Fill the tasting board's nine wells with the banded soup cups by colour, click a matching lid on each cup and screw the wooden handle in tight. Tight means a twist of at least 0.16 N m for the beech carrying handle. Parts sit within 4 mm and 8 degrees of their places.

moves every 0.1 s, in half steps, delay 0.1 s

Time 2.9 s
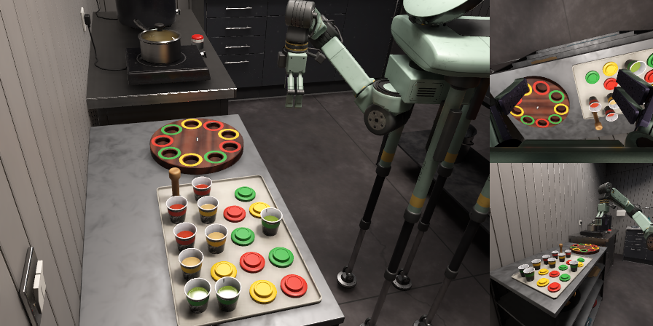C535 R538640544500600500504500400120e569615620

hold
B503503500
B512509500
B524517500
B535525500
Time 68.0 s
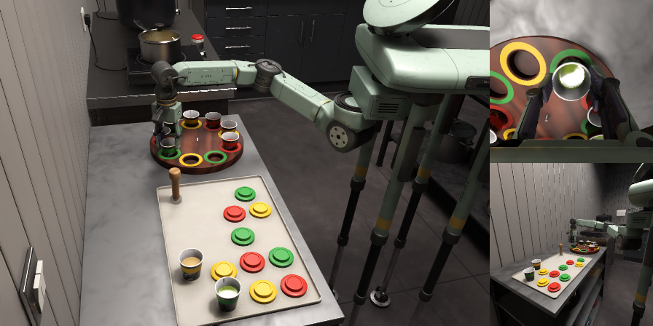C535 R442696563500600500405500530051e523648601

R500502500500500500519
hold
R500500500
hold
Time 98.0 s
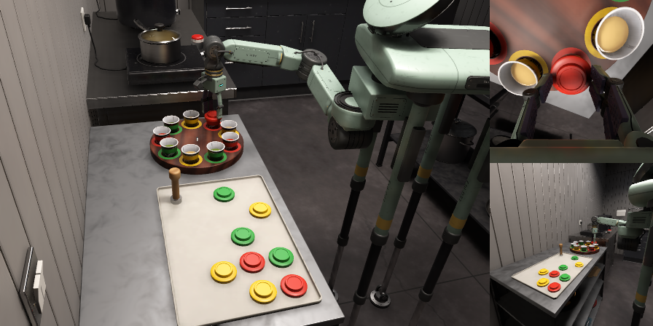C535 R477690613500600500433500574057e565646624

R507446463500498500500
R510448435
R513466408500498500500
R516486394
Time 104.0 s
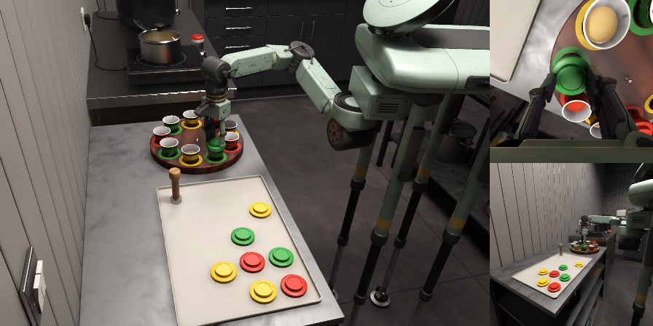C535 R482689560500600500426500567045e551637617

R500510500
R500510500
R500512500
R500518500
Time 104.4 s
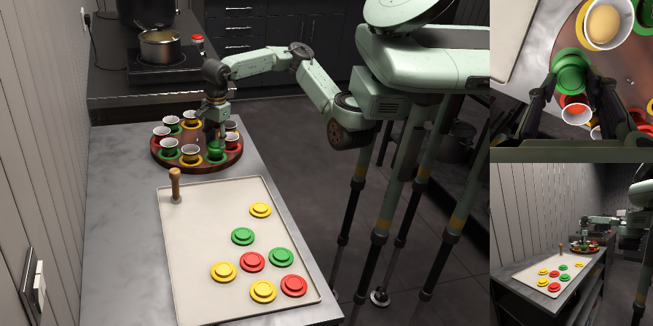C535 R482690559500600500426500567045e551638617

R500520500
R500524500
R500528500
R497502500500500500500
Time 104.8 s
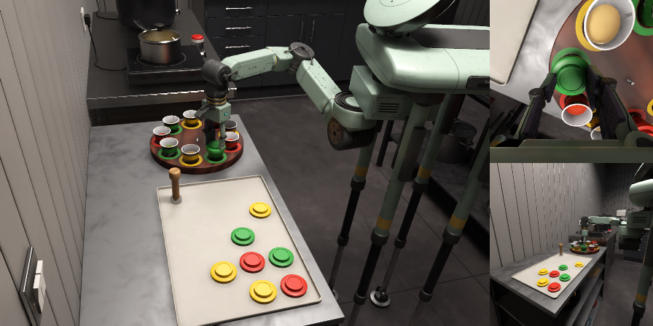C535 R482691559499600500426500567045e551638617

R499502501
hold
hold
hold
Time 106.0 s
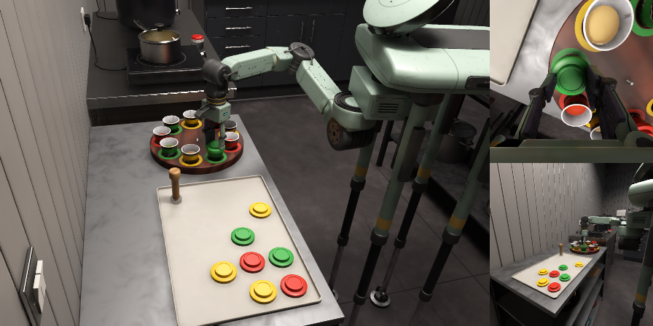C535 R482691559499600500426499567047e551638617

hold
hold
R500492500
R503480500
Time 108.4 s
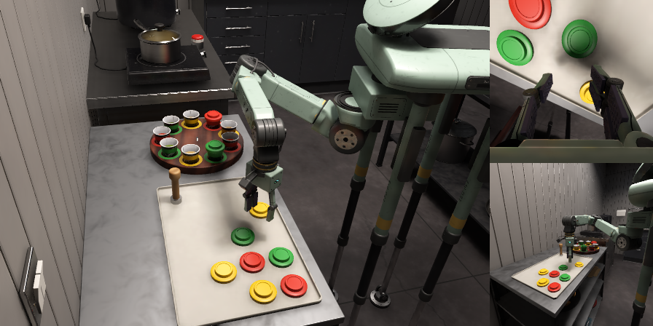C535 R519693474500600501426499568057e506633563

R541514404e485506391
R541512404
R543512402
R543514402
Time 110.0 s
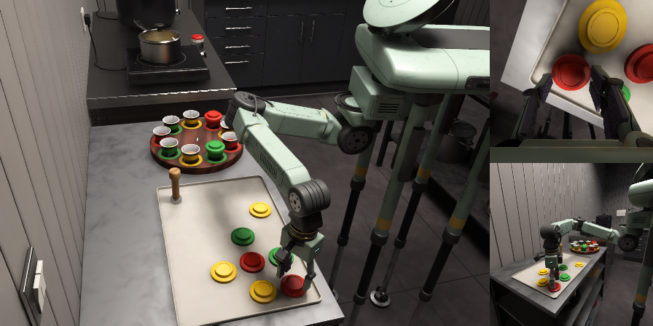C535 R538704428500600500426500568057e504638512

R500512500
hold
hold
R500500500500500500482
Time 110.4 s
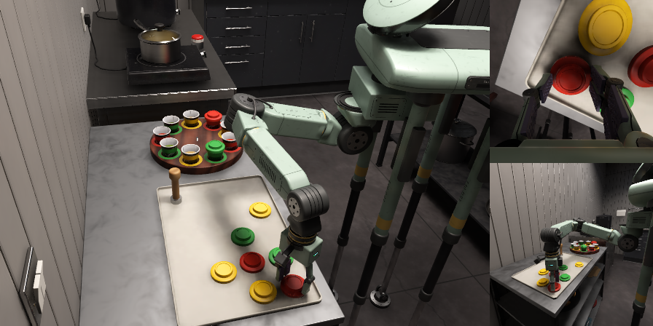C535 R538707428500600500426500568057e504639512

hold
hold
hold
hold
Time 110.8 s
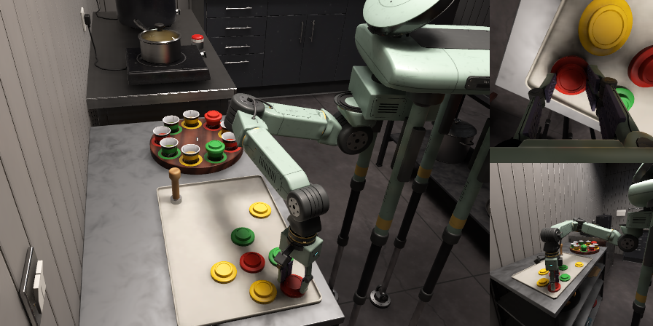C535 R538707428500600500426500568045e504639512

hold
R500496500
R499486501
R497472508
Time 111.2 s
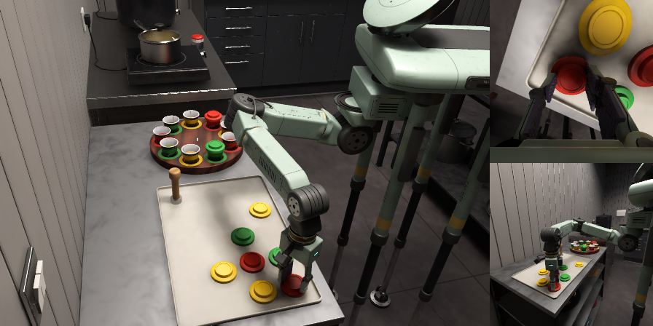C535 R538706428500600500426500568045e504639512

R489456532
R484448559
R475454584e486486587
R470466597501500499500e487492603
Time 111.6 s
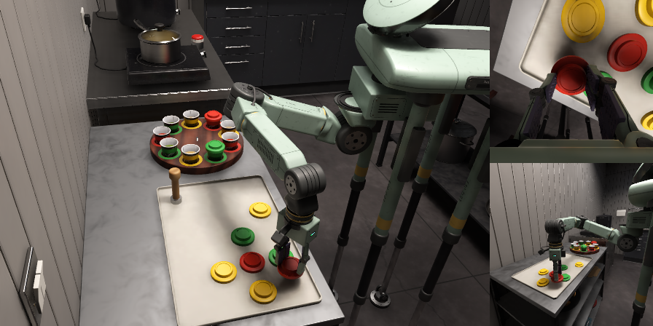C535 R536696438499600499426500568045e503634520

R468478604e492496609
R468486607
R467490608
R467492608
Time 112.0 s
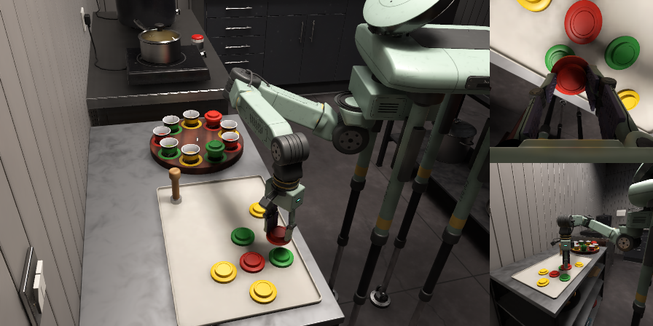C535 R529692460500600499426500568045e502634544

R468492607
R467492605
R467492605e535526610
R467492608
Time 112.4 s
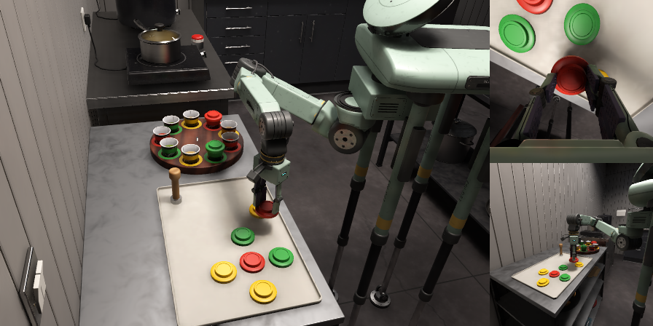C535 R522690483500600499426500568045e507636570

R467492608
R468492607
R467492608e580500597
R467492608e589490589
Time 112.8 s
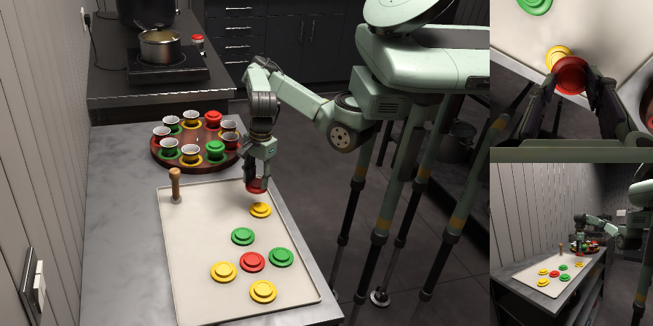C535 R515688507500600499426501568045e518643594

R468490607e597484579
R467490608e593498569
R467490608e592496559
R466492606e589492548
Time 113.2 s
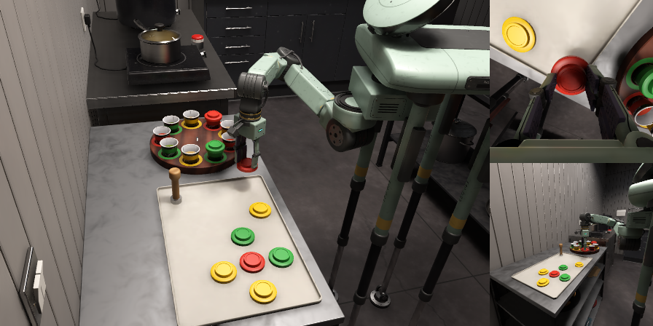C535 R508686531500600499426501568045e539641612

R468492604e578496536
R467492608e578488528
R467494608e570490522
R468496604
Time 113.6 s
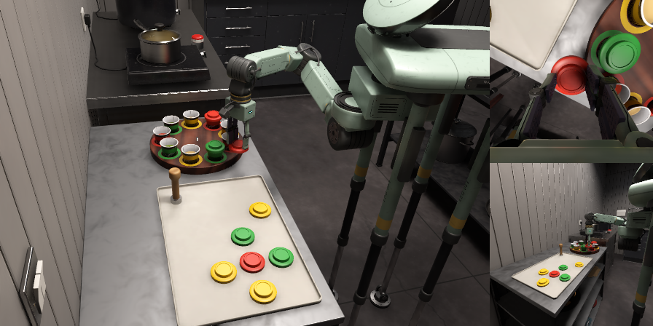C535 R501684554501600499426501568045e558640620

R469504598e545500513
R472510587e539488507
R480516560e525492504
R491518531
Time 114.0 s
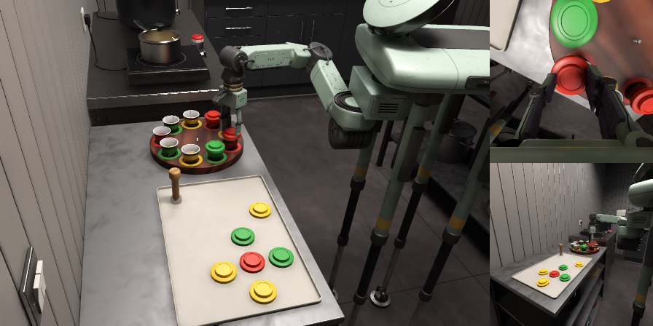C535 R495685575500600499426501568045e568639623

R495512510
R499504501
hold
hold
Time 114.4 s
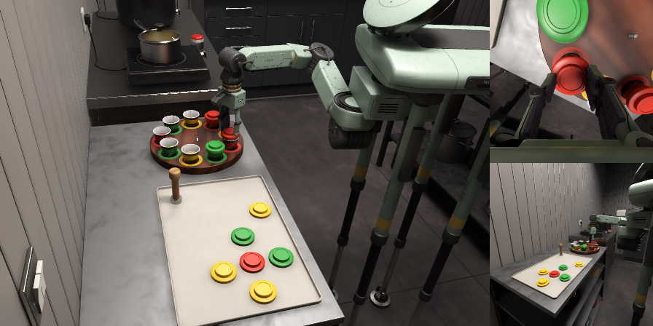C535 R494687577500600500426500568045e570640624

R499504499
R499508499
R500510497
R501510499
R500510500
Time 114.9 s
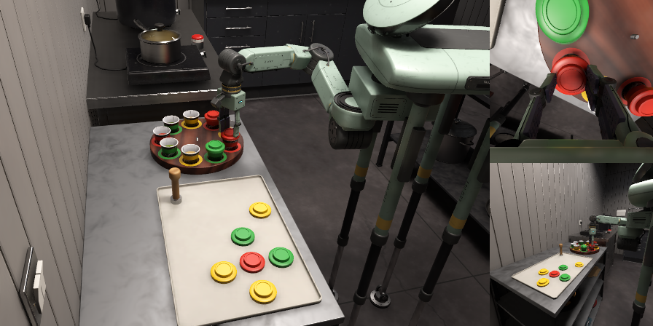C535 R494689577500600500426500568045e570641624

R500512500
R500512500
R500512500
R500518500
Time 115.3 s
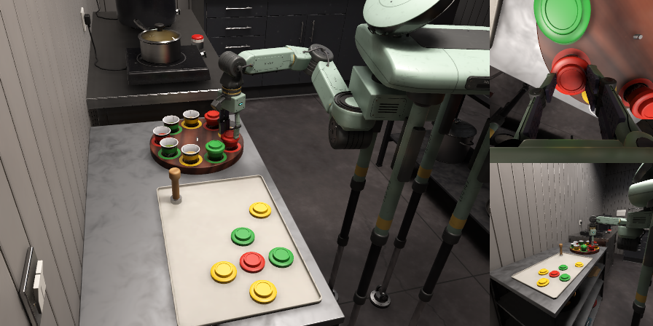C535 R494690577500600500426500568045e570641624

R499520499
R499524499
R497528500
R497502500
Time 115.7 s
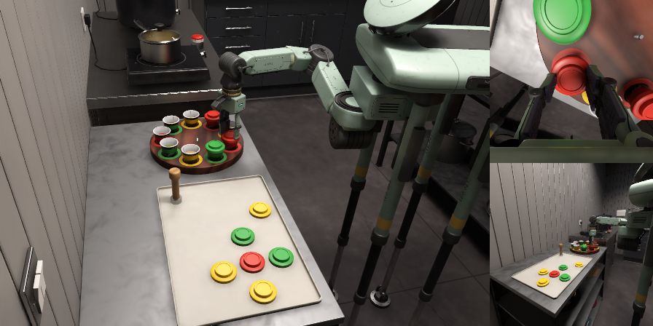C535 R494691577500600500426500568045e570642624

hold
hold
hold
hold
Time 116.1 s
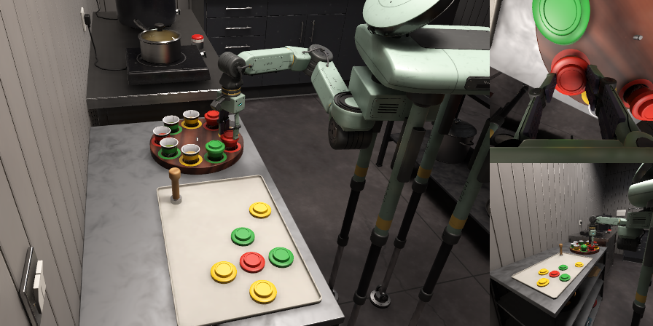C535 R494691577500600500426500568045e570642624

hold
R500500500
hold
hold
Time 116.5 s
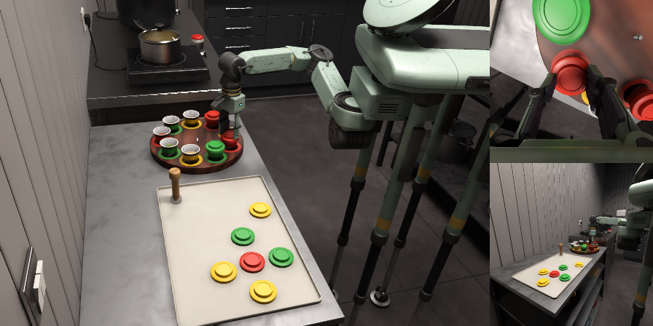C535 R494691577500600500426500568045e570642624

hold
R500500500500500500512
hold
hold
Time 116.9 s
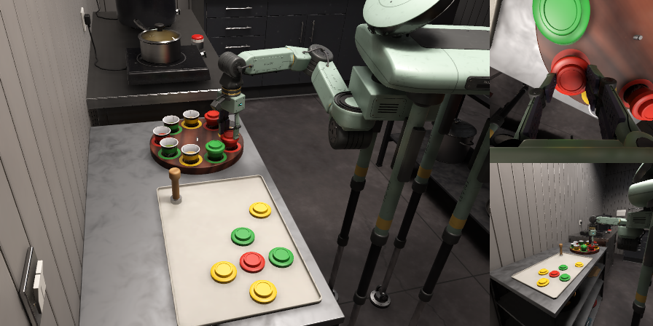C535 R494691577500600500426500568047e570642624

hold
hold
R500492500
R501480499
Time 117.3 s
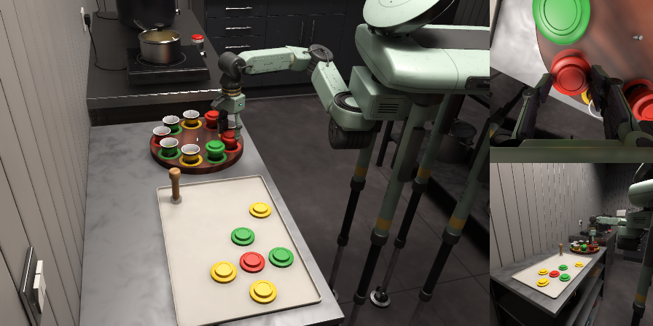C535 R494691577500600500426500568057e570642624

R505472490
R509468475
R516476450
R525492422
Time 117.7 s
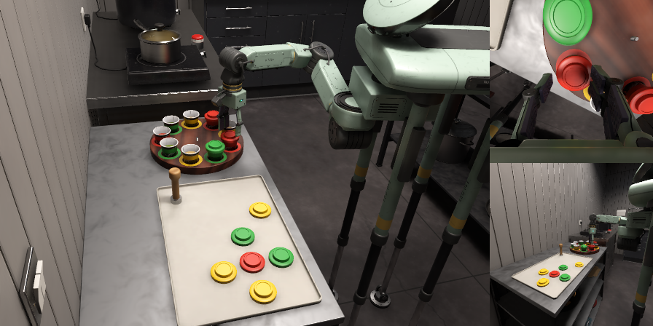C535 R495685574500600500426500568057e569639623

R531506405
R534514399
R534518399
R534518399
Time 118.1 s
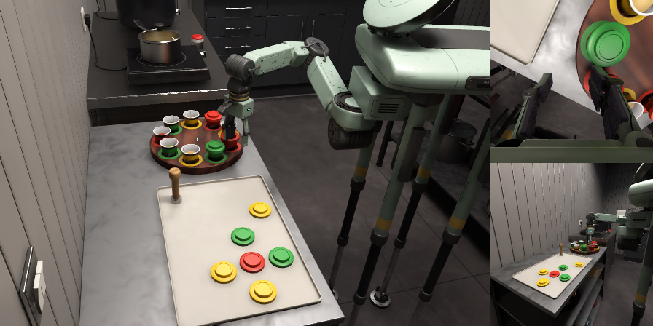C535 R501686555500600501426499568057e562634620

R533520401e431502474
R533520398e418514468
R533520398e418500456
R533518398e412506448
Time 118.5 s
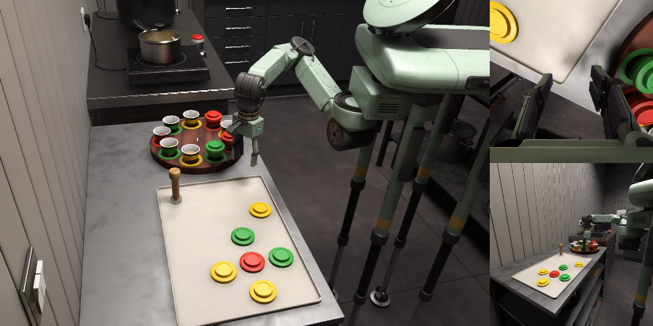C535 R508690533500600501426499568057e548633614

R534520399e407514439
R531522399e415500427
R528524407e422504425
R525528424e428526436
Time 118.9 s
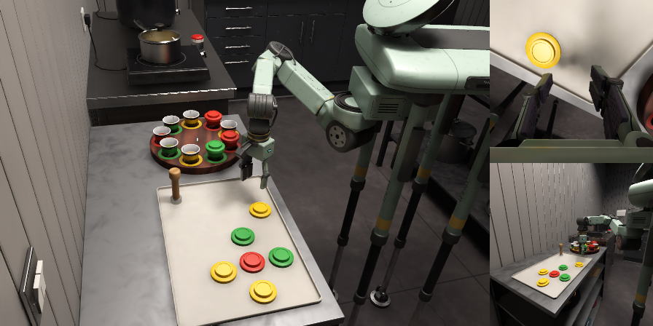C535 R516694510500600501426499568057e528632599

R517530448e450526456
R508530476
R503520494
hold
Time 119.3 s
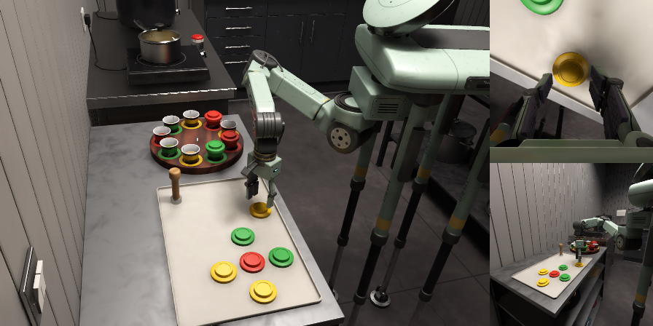C535 R519701499500600501426500568057e517636589

hold
R499502501
R499510501
R500518500
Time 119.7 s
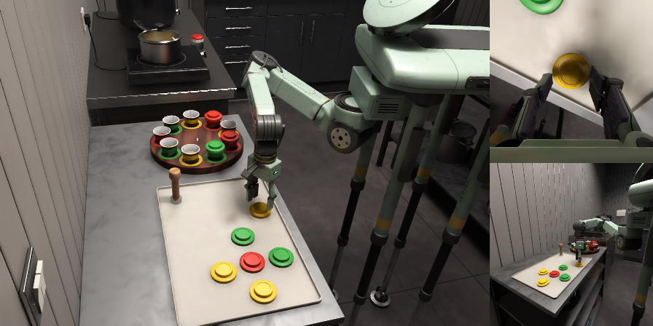C535 R519702499500600500426500568057e517637589

R500522500
R500522500
hold
R500504500
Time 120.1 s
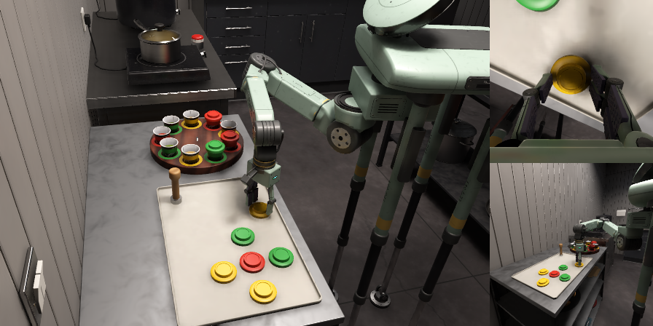C535 R520707499500600500426500568057e516639589

hold
R500500500500500500482
hold
hold
hold
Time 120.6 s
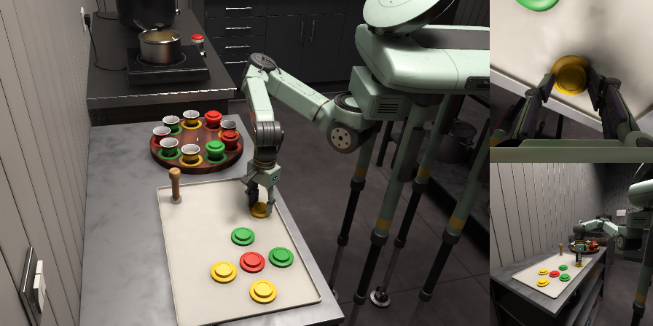C535 R520707499500600500426500568049e516639589

hold
hold
R499492501
R498478504
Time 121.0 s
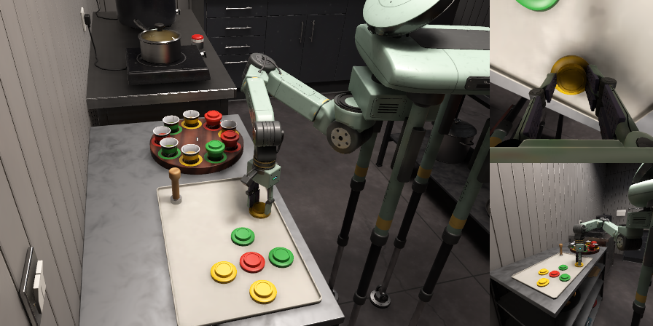C535 R519707499500600500426500568045e516639589

R495462518
R489448544
R481444570
R475452590
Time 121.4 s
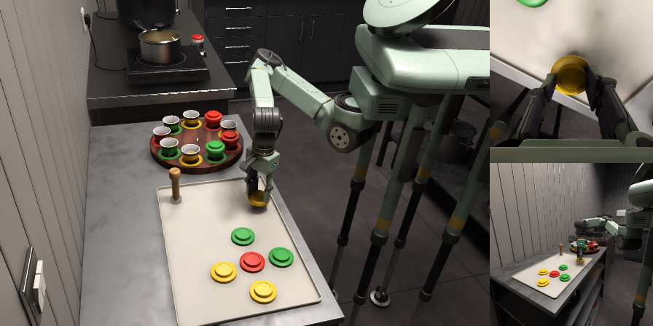C535 R518697505500600500426500568045e521637594

R471464601
R470474605e578532575
R470478608
R470482608e586510554
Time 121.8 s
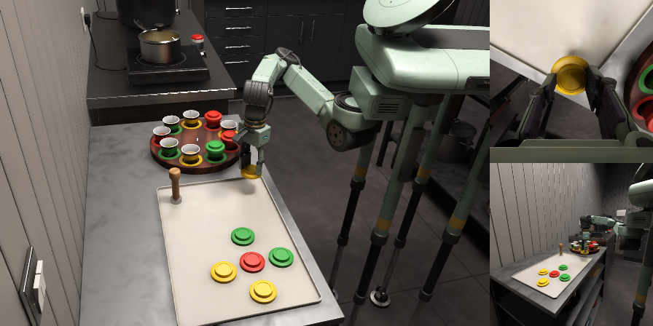C535 R511689527500600499426501568045e538641611

R471482607e589492542
R470482605e590476531
R468482609e586476524
R470482608e569494521
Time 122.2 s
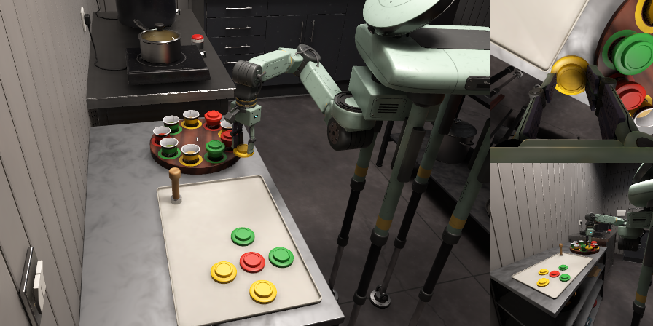C535 R505685551500600499426501568045e557641621

R471482607e560488512
R468482607e555478506
R468484607e538494505
R468492607e524512508
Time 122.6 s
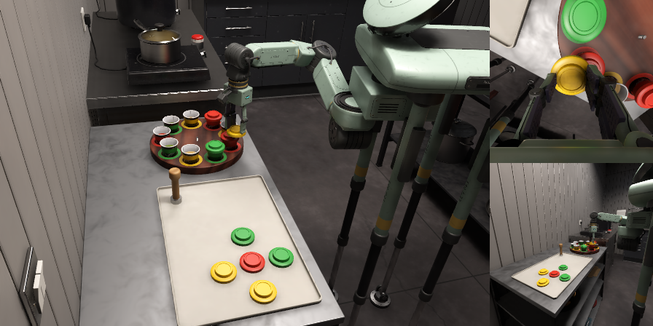C535 R498681575500600499426501568045e571638624

R470506600e518516508
R474520593e518498502
R481530567e516488499
R489532535e508498500
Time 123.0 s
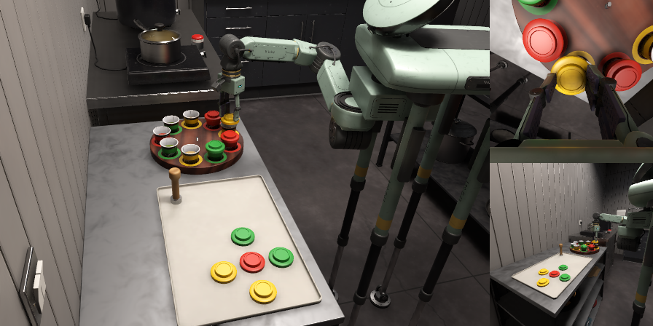C535 R493683596501600499426501568045e576639625

R494524511
R499512501
hold
hold
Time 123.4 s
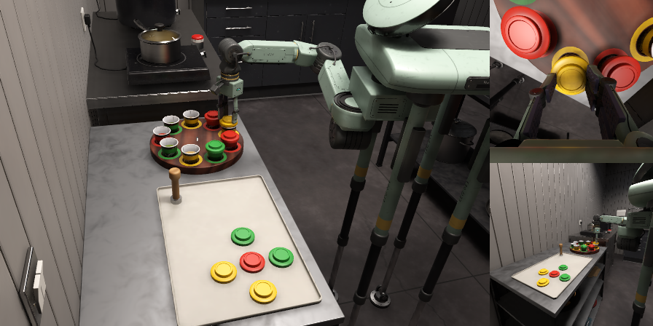C535 R492688599500600500426500568045e577640625

hold
R499502499
R500506497
R501510499
R500512500
R500512500
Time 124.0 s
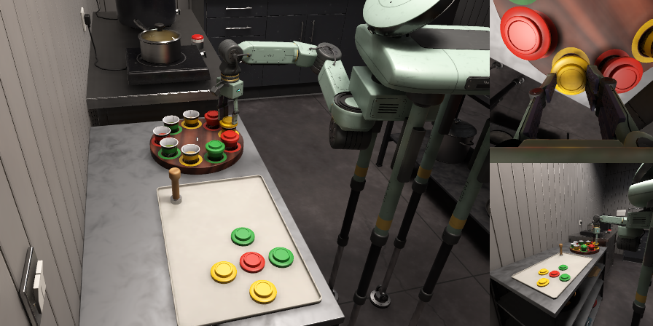C535 R492689598500600500426500568045e577640625

R500512500
R500512500
R500512500
R500516500
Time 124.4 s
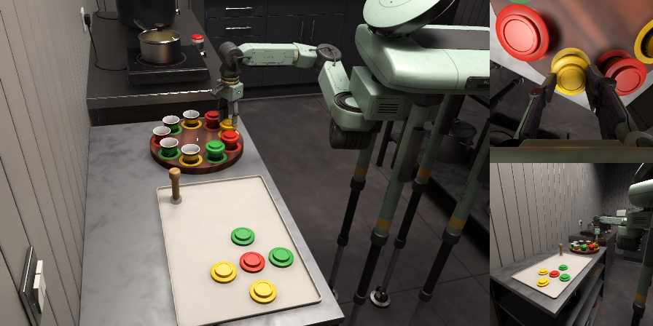C535 R492691598500600500426500568045e577641625

R500520500
R500524500
R500528500
R499502501500500500500
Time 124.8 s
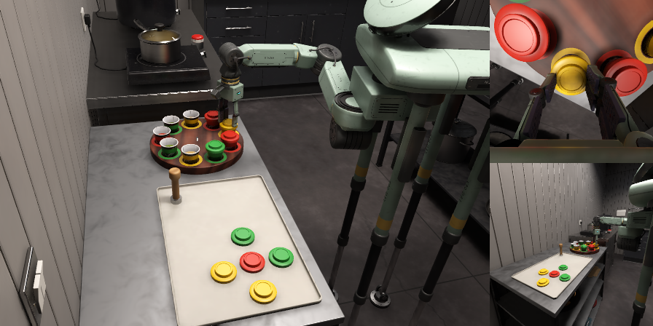C535 R492691598499600500426499568045e577641625

hold
hold
R500502500500500500500
hold
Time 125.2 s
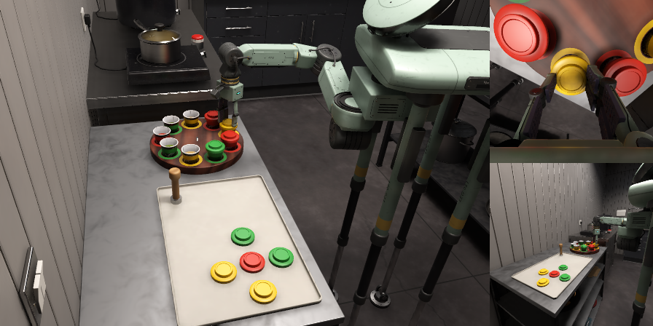C535 R492691598499600500426500568045e578641625

hold
R500504500500500500512
hold
hold
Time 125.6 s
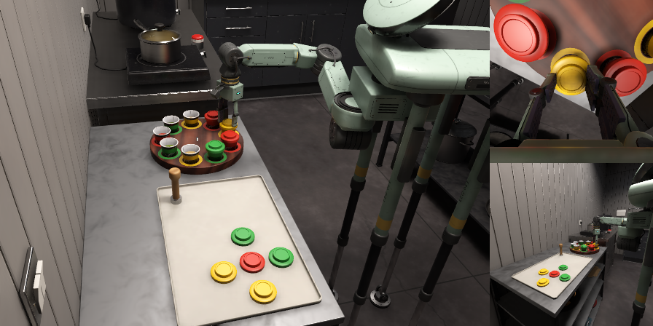C535 R492691599500600500426500568045e578641625

hold
hold
R500492497
R500478497
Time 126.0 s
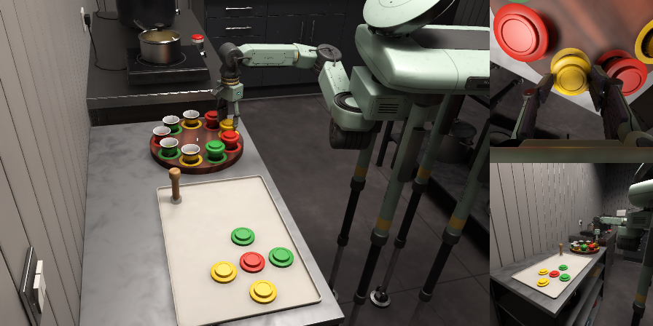C535 R492691598500600500426500568056e578641625

R503462483
R511452462
R518456434500498500500
R524472412
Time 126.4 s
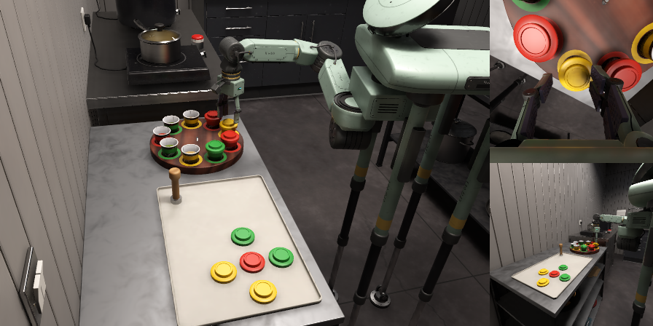C535 R493684594499600500426500568057e577637624

R529490396499498499500
R530504395499498499500
R530512395
R530514392499498499500
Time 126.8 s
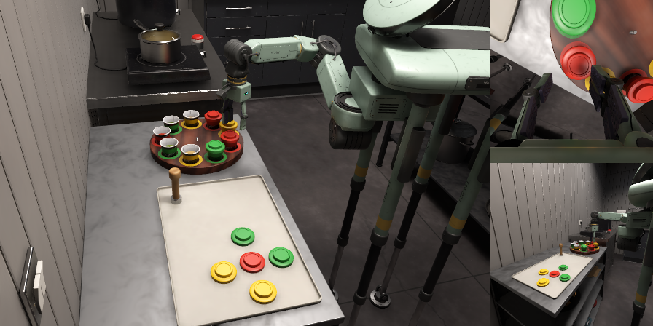C535 R499681573500600500425500566057e574632622

R530516392e445500488
R529516396e434512488
R529516396499498501500e433500478
R529516396e422506472
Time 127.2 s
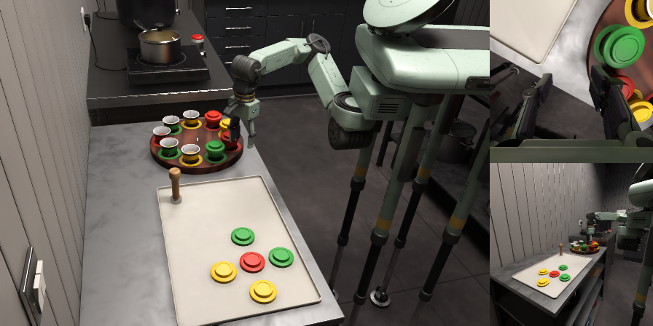C535 R505684550500600501425500566057e562631619

R529516393499498499500e409510465
R527518392e405502452
R529518393497498500500e404508445
R530516392e402512433
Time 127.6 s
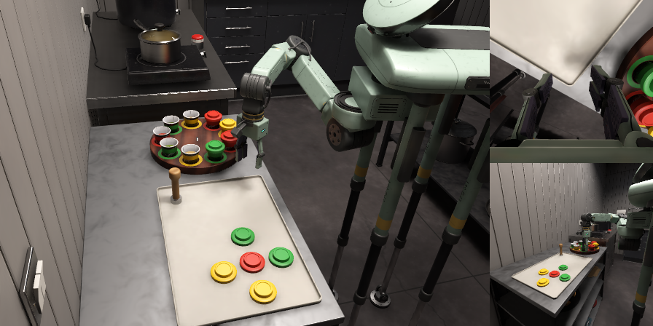C535 R511687527500600501424499565057e544631610

R530516395499498499500e399518422
R529516393e407508409
R527516395499498501500e422496403
R529516396499498501500e424512396
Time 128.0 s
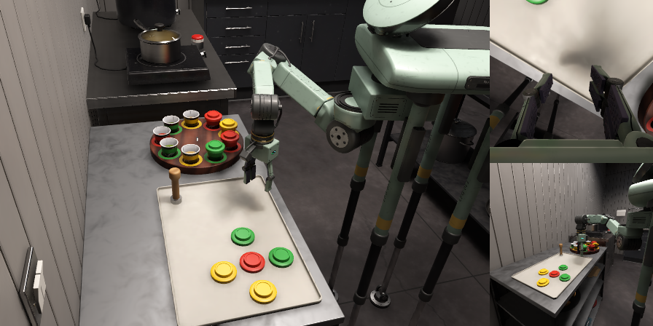C535 R518691503500600501423500564057e522632593

R529516393e431512389
R527516395499498499500e448498387
R529516393e458498383
R529516396499498501500e458526386
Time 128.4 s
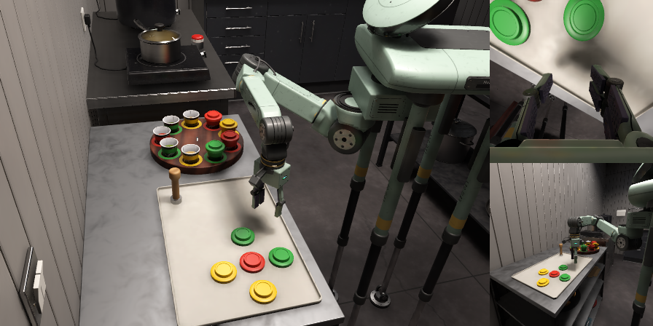C535 R524695480500600501422500563057e507633568

R527520400e468530387
R526522405497498500500e482518396
R519522427
R511518456
